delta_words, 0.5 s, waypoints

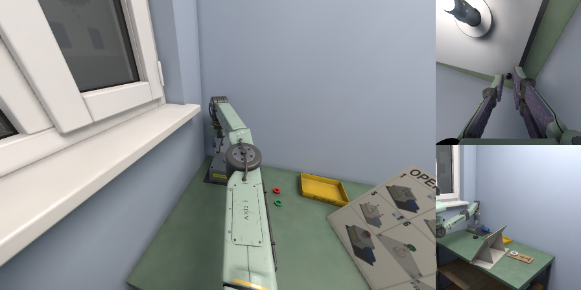R 0 434 681, -2 100 2, -100 -2 -8, 16. Base. Camera 535, 0 51 86, 100 0 0

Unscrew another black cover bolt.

R right 4 near 2 tipnear 1 cw 38 tipleft 1
